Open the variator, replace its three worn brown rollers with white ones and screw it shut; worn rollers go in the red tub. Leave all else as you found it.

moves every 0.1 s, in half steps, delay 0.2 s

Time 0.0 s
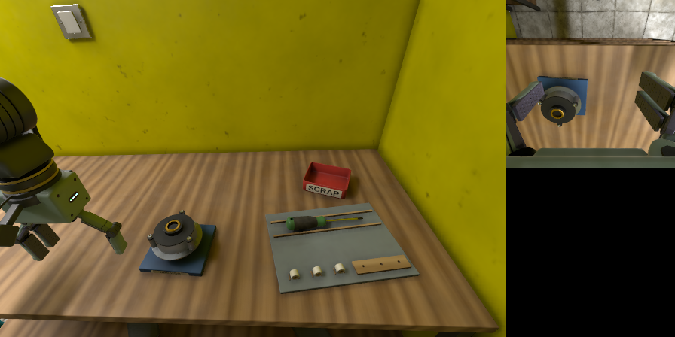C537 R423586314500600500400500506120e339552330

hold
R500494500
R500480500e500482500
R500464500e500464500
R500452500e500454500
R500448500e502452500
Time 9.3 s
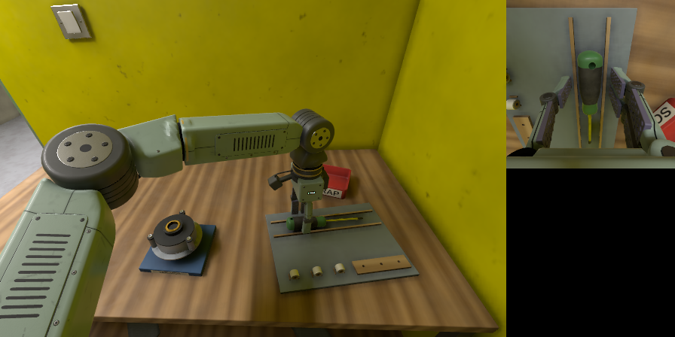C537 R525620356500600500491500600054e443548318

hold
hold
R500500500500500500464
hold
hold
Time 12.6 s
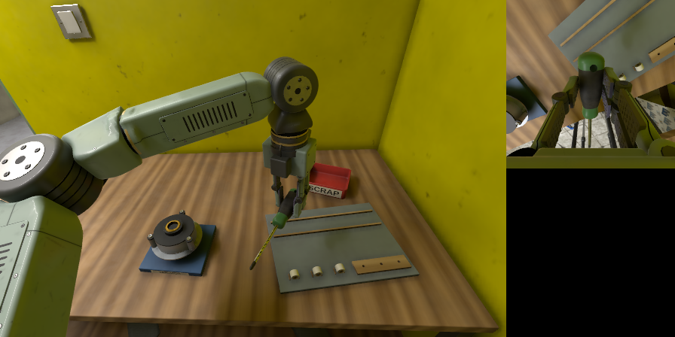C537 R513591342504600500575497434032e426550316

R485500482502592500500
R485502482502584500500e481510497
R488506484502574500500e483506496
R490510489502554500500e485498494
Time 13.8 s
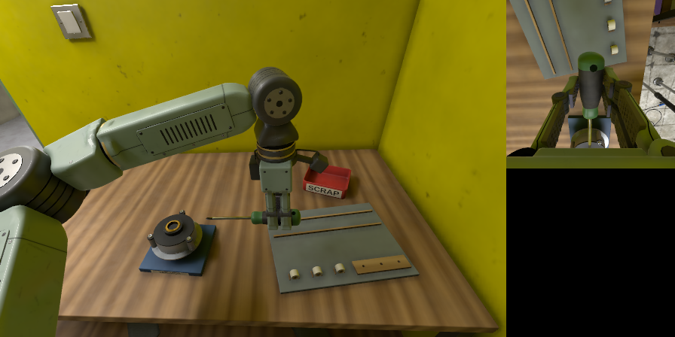C537 R507594337508600499487500401032e418553314

R462506505496500468500
R458506506495500464500
R460504505495500466500
R470504504497500476500
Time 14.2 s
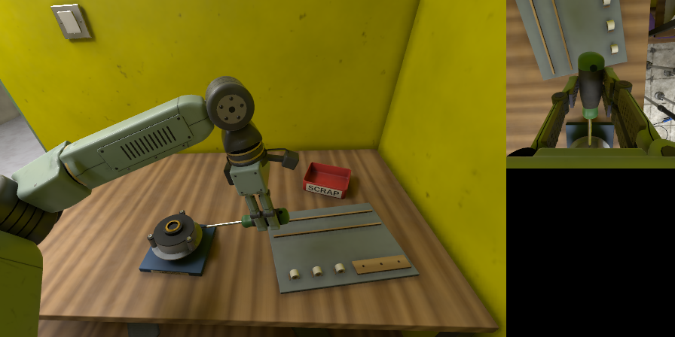C537 R500595338529596496487500401033e402565309

R478504503498500484500
R482506500499500492500
R484506500
R486496502501500504500
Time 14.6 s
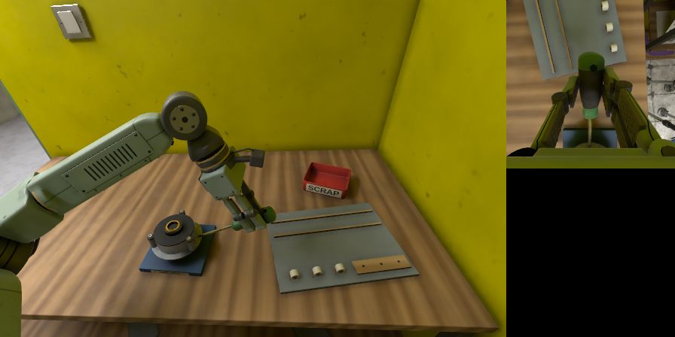C537 R494596338542591495487500401033e393574304

R488486502501500506500
R486478502501500508500
R484476502499500510500
R482476502501500510500
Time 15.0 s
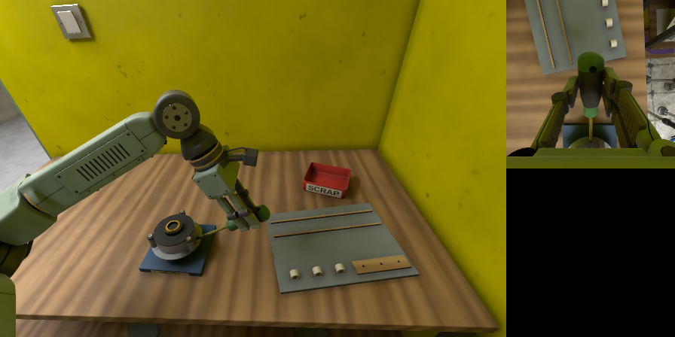C537 R491593339539592495487500401033e393571303

R482476502501500510500
R480476503501500510500
R478476503501500510500
R476478503501500510500
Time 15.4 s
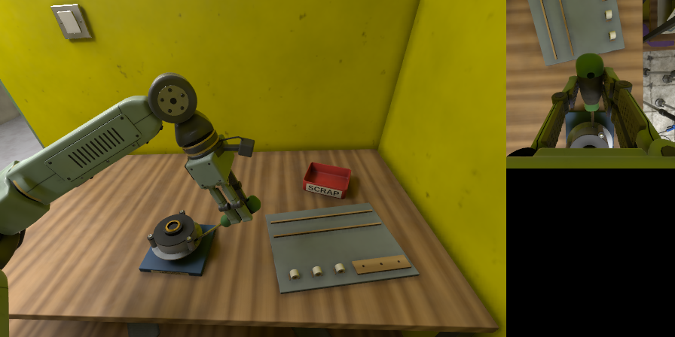C537 R487588339532595496487500401032e394565303

R476478503501500510500
R474478504501500510500
R475480506501500510500e496462486
R472482504501500510500e493450479
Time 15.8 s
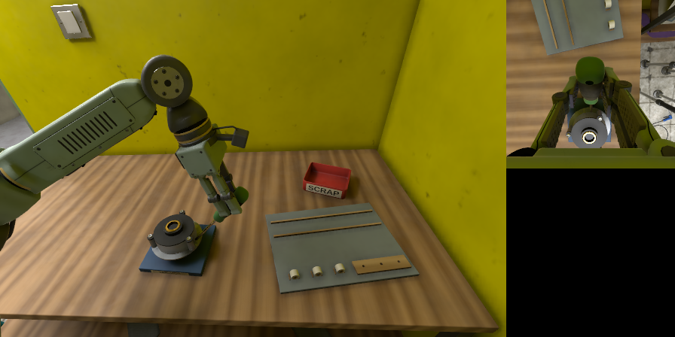C537 R482583340526597497488500401032e394560302

R470484504502500512500e495454480
R470486504502500512500
R470488504502500512500
R470490504501500510500
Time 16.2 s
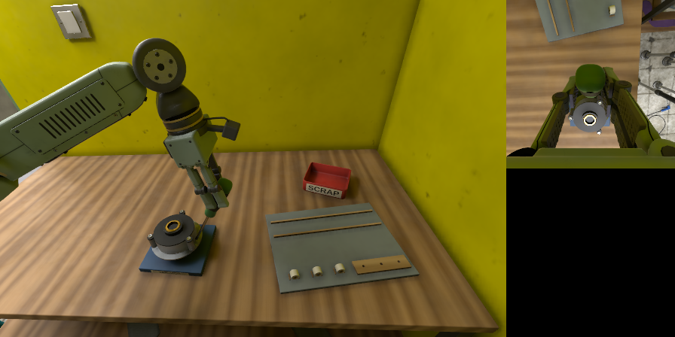C537 R475579341517598498488500401032e393551298

R468492504501500510500
R471494506501500510500
R471496506501500510500
R472496504501500510500
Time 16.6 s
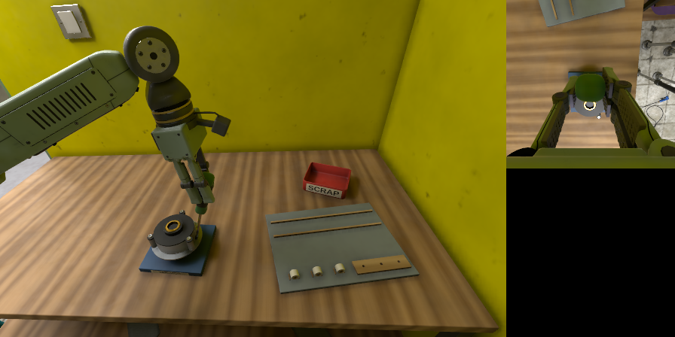C537 R469577342511599498487500401032e392548296

R470498504501500510500
R472500504501500510500
R475500506501500508500
R476502505501500508500
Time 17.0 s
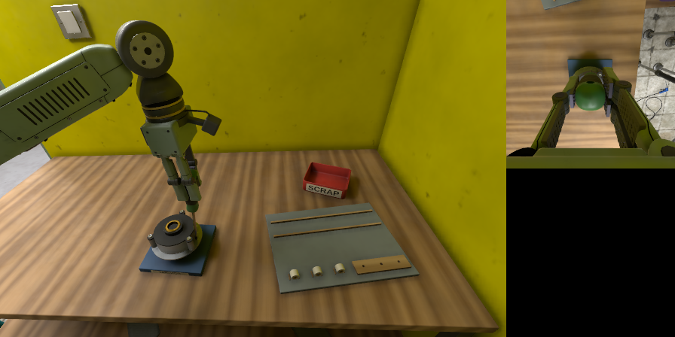C537 R464576342505600499487500401032e391546295

R478502503501500508500
R486502502
hold
hold
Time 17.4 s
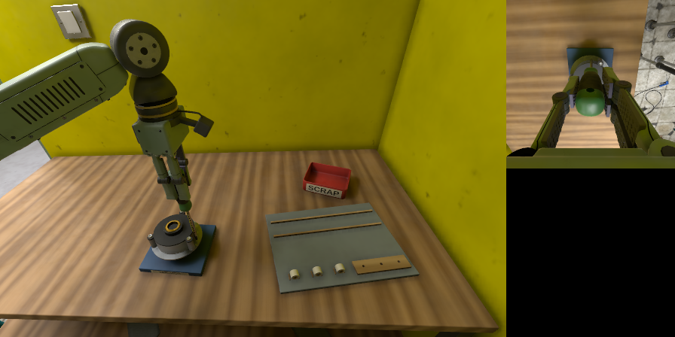C537 R459576343500600500487500401032e390545293

hold
R502500500502500500490
hold
R500500500500500500500
hold
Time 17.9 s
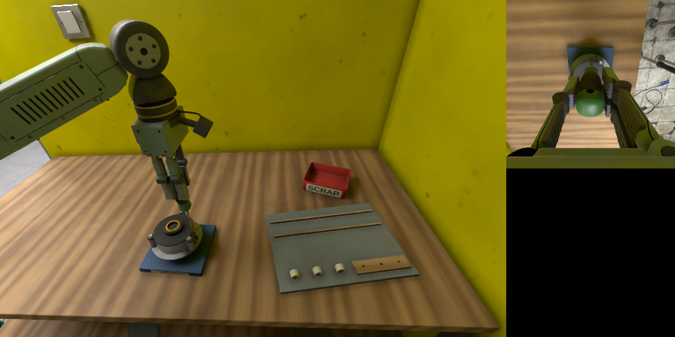C537 R459576343500600500487500401032e390545293

hold
hold
hold
hold
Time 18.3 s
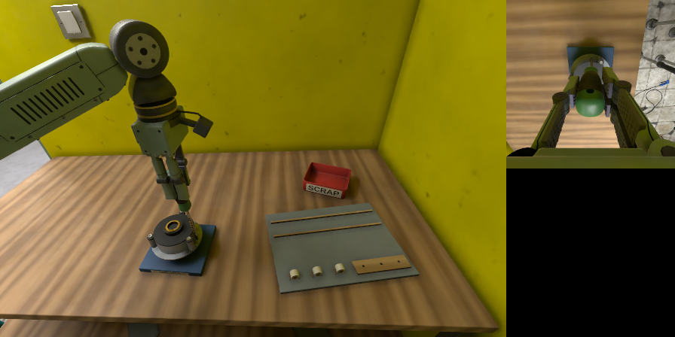C537 R459576343500600500487500401031e390545293

hold
hold
R506484499500512500500
R512466498500530500500
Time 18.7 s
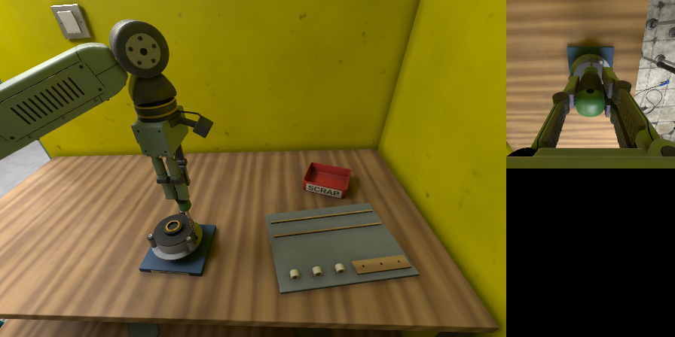C537 R459576343500600500487500401031e390545293

R510456499500560500500e516474502
R504456501500586500500e514478500
R500464498500600500500e510480497
R499478494500604500500e504496501
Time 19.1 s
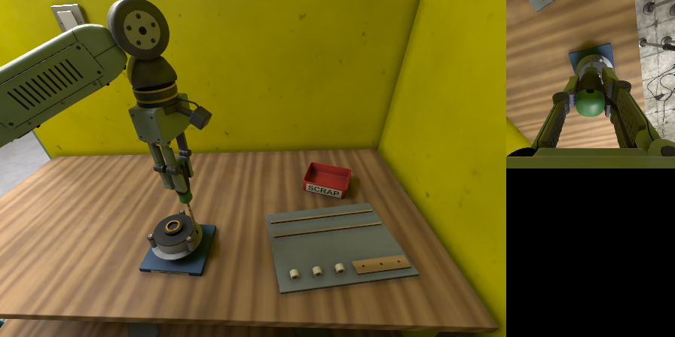C537 R461567343500600500440500420031e394542294

R497488490500608500500e497494494
R494496487500606500500e493498493
R494498485500608500500e490498489
R494500485500606500500e490498489
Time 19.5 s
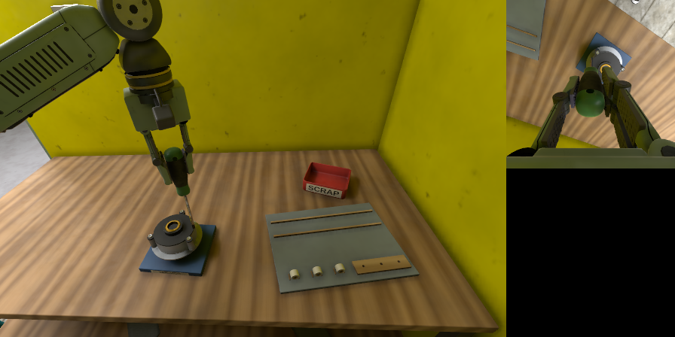C537 R460565341500600500403500477031e393541293

R494500485500602500500e491502491
R494500485500596500500e492518503
R494504489500574502500e495526511
R497506494498550502500e497522510
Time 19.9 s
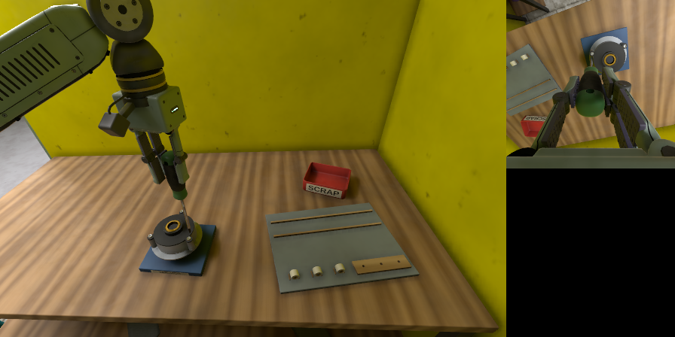C537 R459565338500600500414500550031e391542292

R497504496498526500500
hold
R500500500
hold
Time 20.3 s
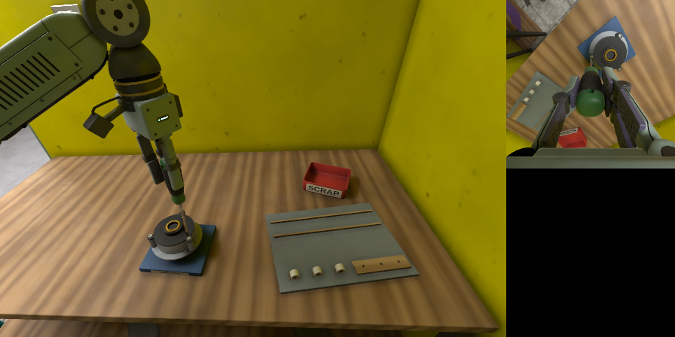C537 R458565337500600500428500569031e391545293

hold
R500504500
R500508500
R500510500e495498495
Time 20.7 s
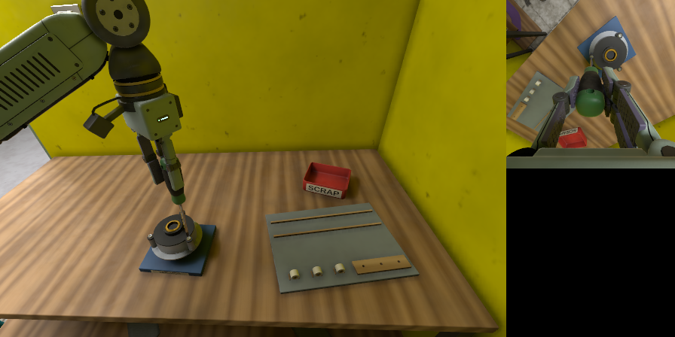C537 R458566337500600500428500569031e391545293

R500510500e494490489
R500508500e494486487
R500508500e494486487
hold
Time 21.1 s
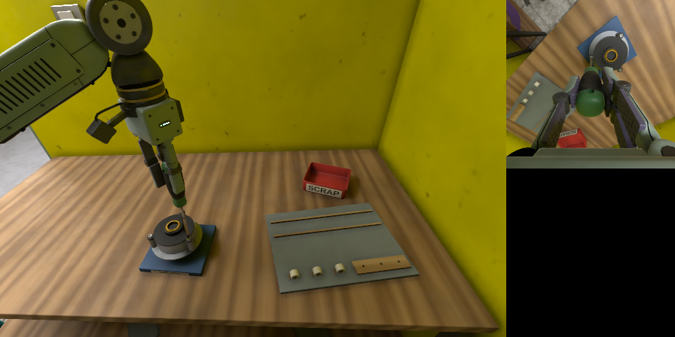C537 R458568337500600500428500569031e390544292

R500508500500502500500
hold
hold
R498508502500452500500
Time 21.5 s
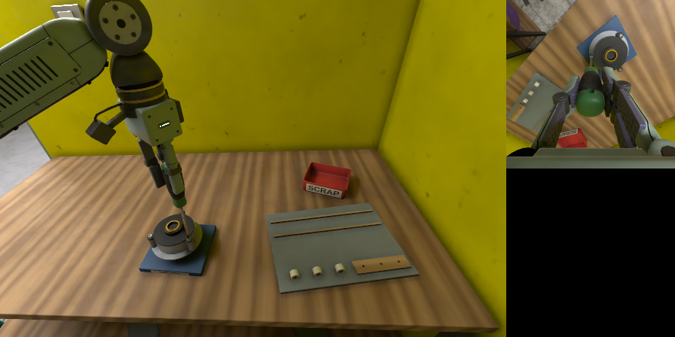C537 R458568337500600500428500570031e389543291

R499508504500404500500
R499508504500386500500e501452465
R499508504500382500500e501470478
R498508502500382500500e499492494
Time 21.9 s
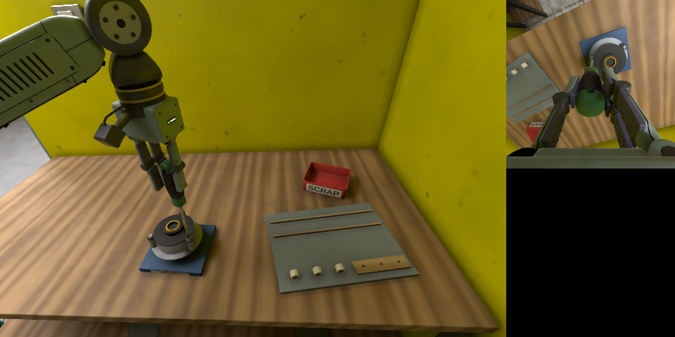C537 R458568337500600500402500521031e389536286

R496506503498384500500e500498498
R496506503498382500500e498504500
R496506501500382500500e496508503
R496506499500382500500e496502499
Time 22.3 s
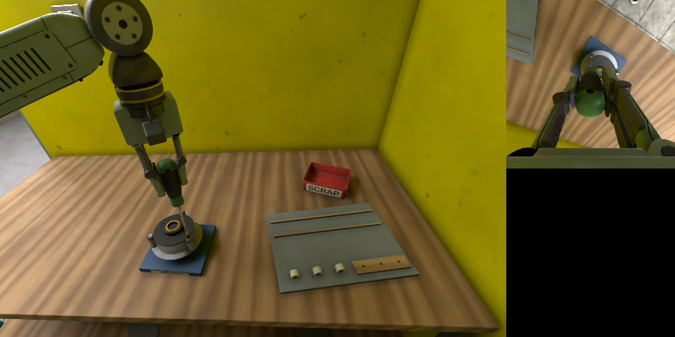C537 R458568338500600500428500431031e390535285

R496506499500384500500e495502497
R498506498498386500500e496508503
R498506498498384500500e498504500
R500506498500382500500e497500496
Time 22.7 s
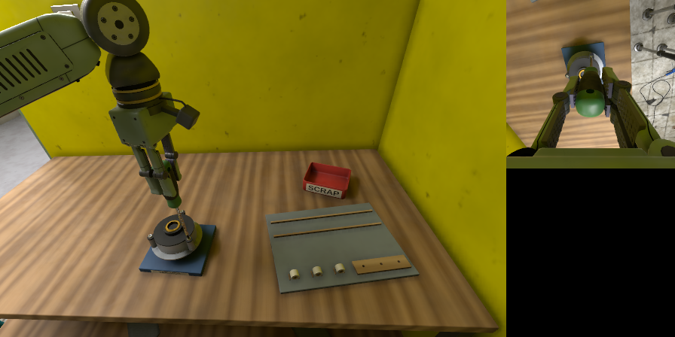C537 R457568337500600501494501400031e389535285

R499506496500382500500e496506501
R499506496500382500500e496508503
R500506498500382498500e498502498
R502506498500384498500e498504498
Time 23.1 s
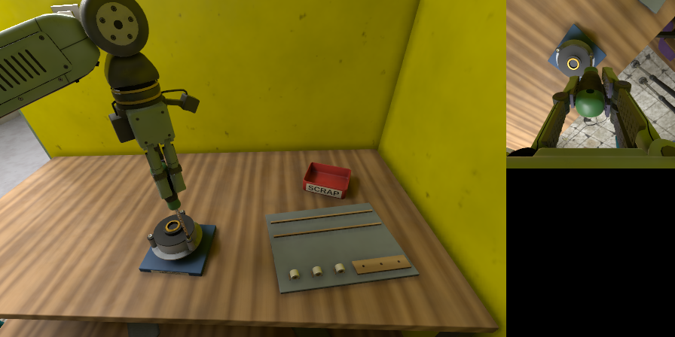C537 R457568337500600501573501431031e389536285

R502506498500384500500e498506502
R504506497500382500500e500500500
R504506497500384498500e498500500
R504506499500384498500e499506504
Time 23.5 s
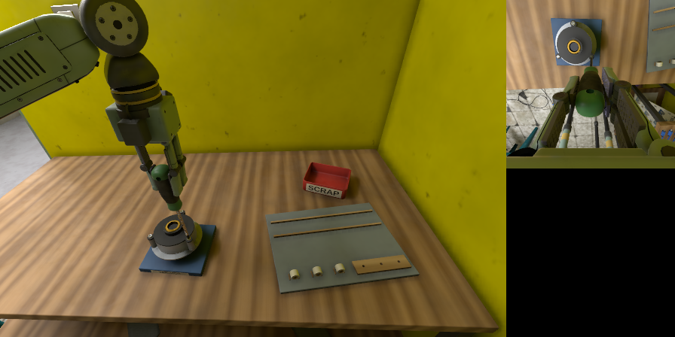C537 R457568336500600501598500521031e389535285

R502506502500382498500e500504502
R504506501500382498500e502500500
R504506501500390500500e502496500
R502500502500430500500
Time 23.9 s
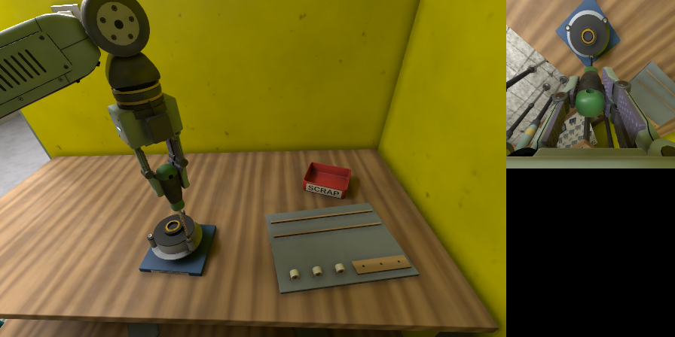C537 R458568336500600500548500588031e389535285

R500494502500482500500
R498492500500544500500
R498494498500590500500e496544531
R498498498500612500500e498542529
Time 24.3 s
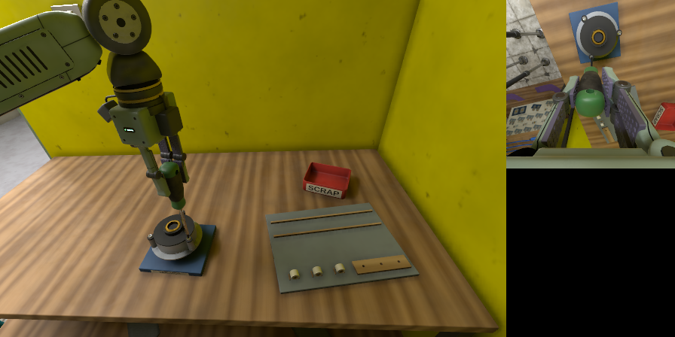C537 R458567336500600500542500591031e389535285

R496500501500614500500e500520512
R496498501500616502500e500500500
R498498502500614500500e499494496
R498500502500614500500e500500500
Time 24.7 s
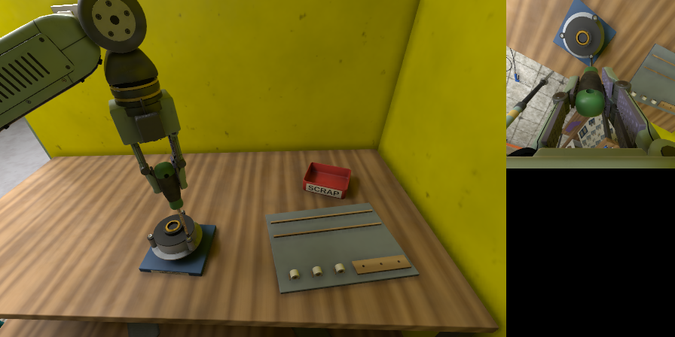C537 R457566336500600500596500528031e389541289

R498500502500616500500e500500500
R498500502500616500500e500502502
R498500502500618500500e501506504
R499500504500616500500e502500502
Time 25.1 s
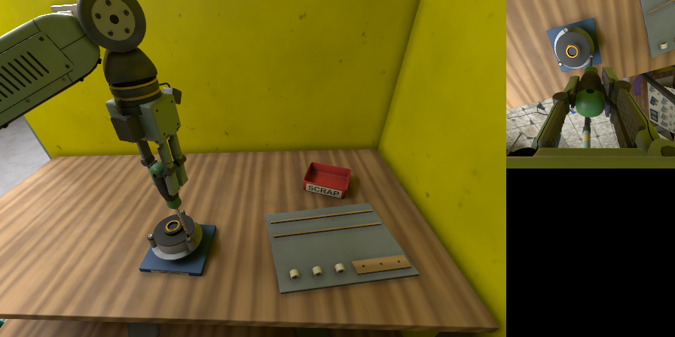C537 R457566337500600500577500436031e389541289

R501500504500614500500e502492498
R502500502500616500500e503502504
R502500502500616500500e503502504
R503500504500618500500e502498502
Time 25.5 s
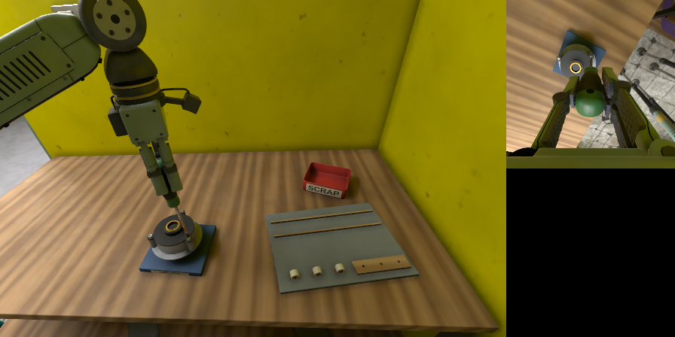C537 R457567337500600500513500401031e389541289

R502498502500616500500e502498502
R502500502500614500500e502496500
R502500502500616500500e503502504
R504500499500614500500e503504504
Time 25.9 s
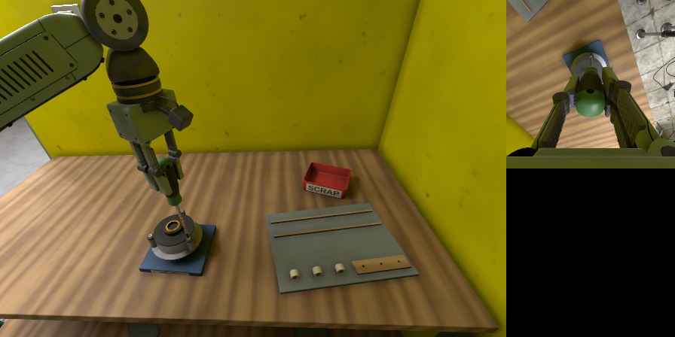C537 R458567338500600500424500434031e390541290

R504500497500614500500e502496498
R504500497500618500500e500502502
R502502498500608500500e498502500
R502508498500568500500
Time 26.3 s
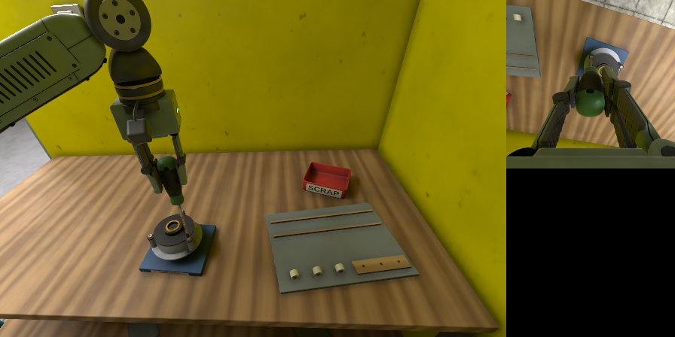C537 R458567337500600500401500514031e390541290

R500512498500524500500
R500508500
R500506500e499496496
hold
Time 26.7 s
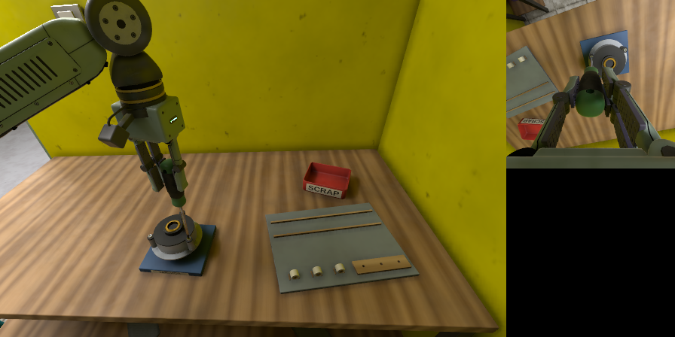C537 R458568337500600500406500534031e389542290

hold
R498506502500450500500
R498506502500402500500
R496506503500386500500e501466476
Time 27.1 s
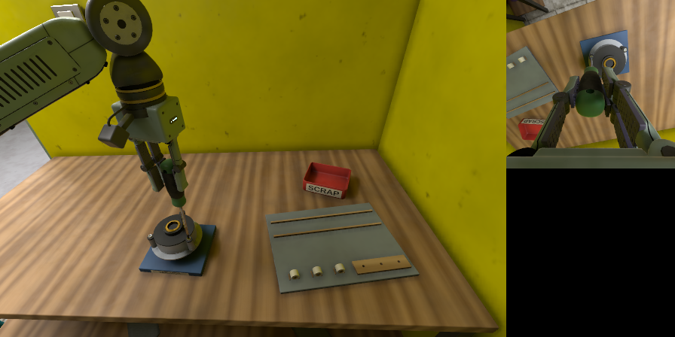C537 R458568337500600500402500520031e389540289

R496506503498382500500e500480486
R496506503498382500500e498500498
R496506501500380500500e496506501
R496506499500382500500e498502498
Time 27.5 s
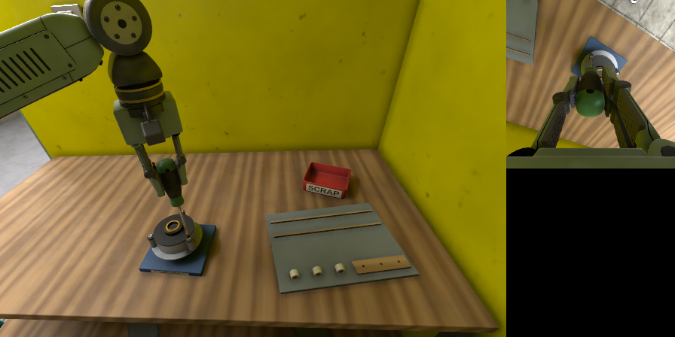C537 R458568338500600500427500432031e389535285

R496506499500380500500e495502497
R498506498498380500500e496506501
R498506498498382500500e498502498
R498506498498384500500e497500496
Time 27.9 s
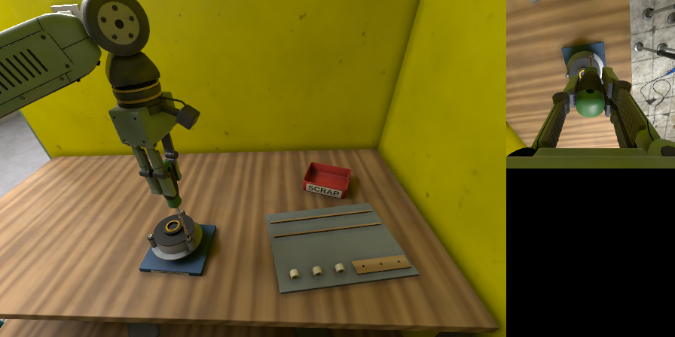C537 R457568337500600501505501400031e389536285

R497506496500382500500e496506501
R499506496500382500500e496506501
R499506496500382500500e497500496
R502506498500382500500e498502500
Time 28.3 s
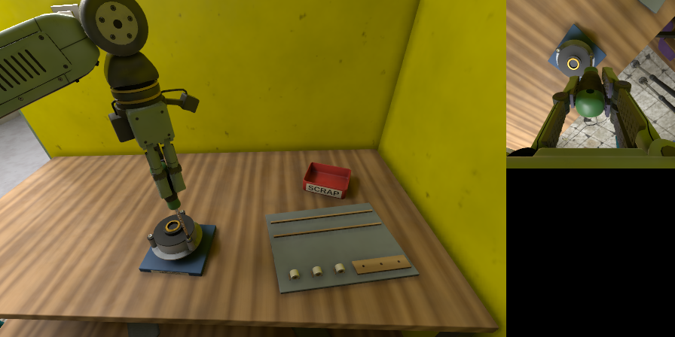C537 R457568337500600501572501431031e389536285

R502506498500382500500e498506502
R502506498500384498500e500500500
R502506498500382498500e498500498
R504506499500382500500e501504504
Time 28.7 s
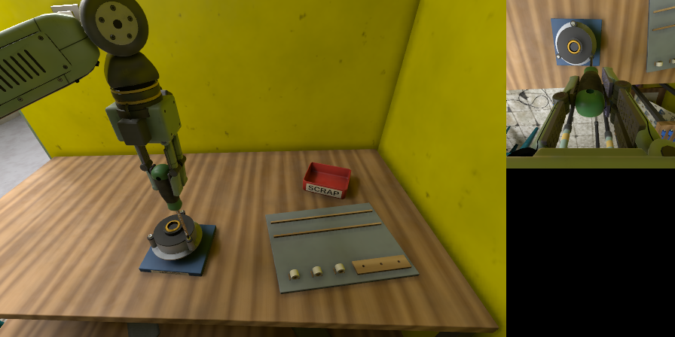C537 R457568336500600501598500521031e389536285

R504506501498382500500e503502504
R504506501500382500500e502498500
R504506501500388500500e500496498
R502500502500432500500
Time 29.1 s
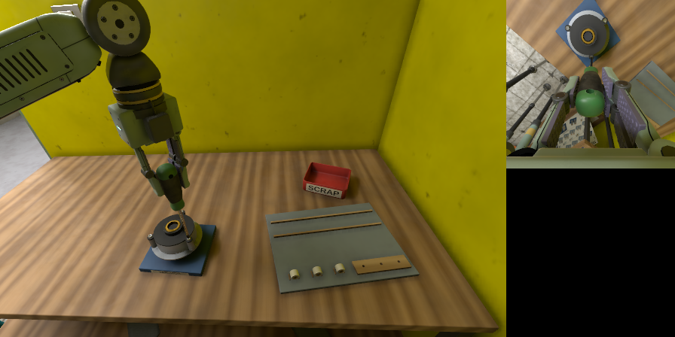C537 R458568336500600500556500583031e389535285

R500494500500482500500
R498492498500542500500
R496494499500590500500
R496498501500612500500
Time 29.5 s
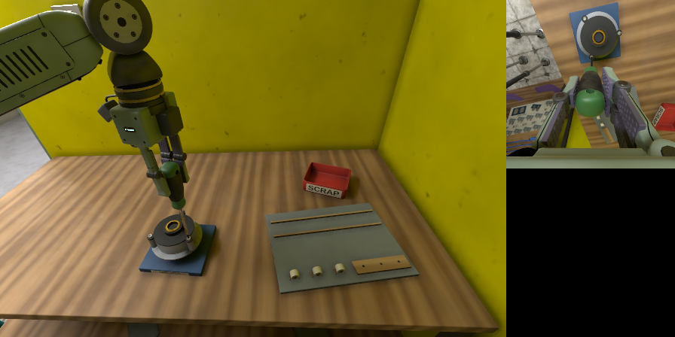C537 R458566336500600500551500586031e389535285

R496500501500616500500e498526516
R498500500498614500500e500500500
R498498500500614500500e501492496
R498500502500616500500e500500498
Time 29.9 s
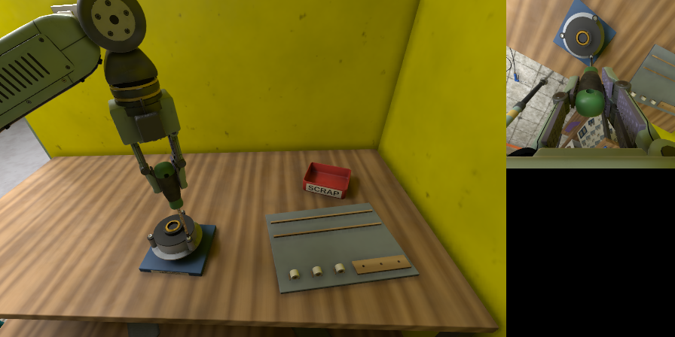C537 R457566336500600500596500529031e389541289

R496500503500616500500e500500500
R499500504500616500500e500502502
R499500504500614500500e501504504
R501500504500616500500e502500502
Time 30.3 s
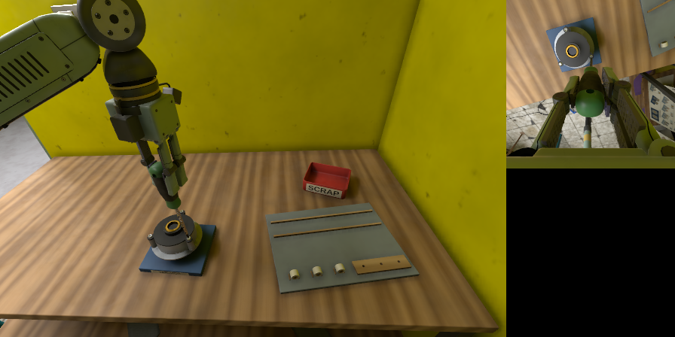C537 R457566336500600500584500445031e389541289

R501498504500616500500e502494498
R500498502500618500500e502498500
R502500502500616500500e502498502
R502500502500618500500e503500504
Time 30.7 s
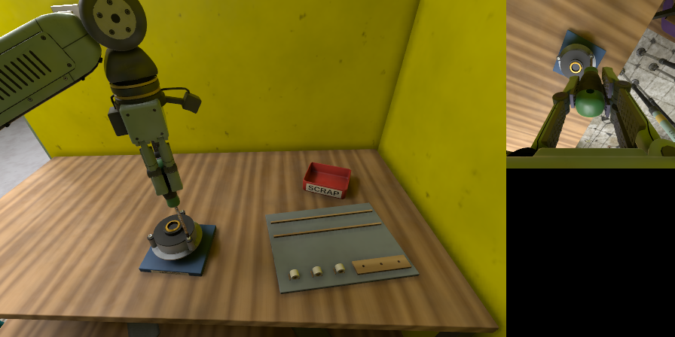C537 R457566337500600500513500401031e389541289

R502500502500616500500e503504506
R504500501500616500500e502498500
R504500501500618500500e503500504
R504498499500616500500e501504504
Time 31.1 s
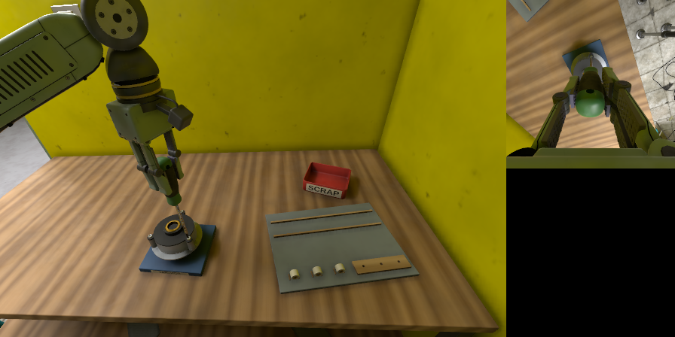C537 R458566338500600500425500434031e390541290

R504500497500614500500e500496498
R504502497500618500500e500502502
R502504498500608500500e500502500
R500508500500568500500
